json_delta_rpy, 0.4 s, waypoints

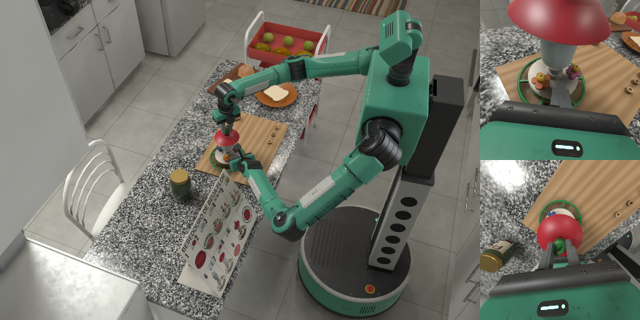R 676 2 208, 2 -1 -100, -71 -70 -1, 24. L 640 20 62, 56 -65 -52, -76 -65 0, 0. Base. Camera 212 1365 1647, 19 -63 -75, -96 -27 -1

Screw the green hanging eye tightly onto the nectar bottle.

{"right": {"position": {"x": 2.4, "y": 0.6, "z": -2.1}, "rotation": {"roll": -0.1, "pitch": 0.2, "yaw": 0.7}, "grip": 0.00}, "left": {"position": {"x": 2.2, "y": 0.1, "z": -1.9}, "rotation": {"roll": 0.0, "pitch": 0.1, "yaw": 0.0}}, "base": {"forward": 0.0, "left": 0.1, "turn_left": 0.0}}
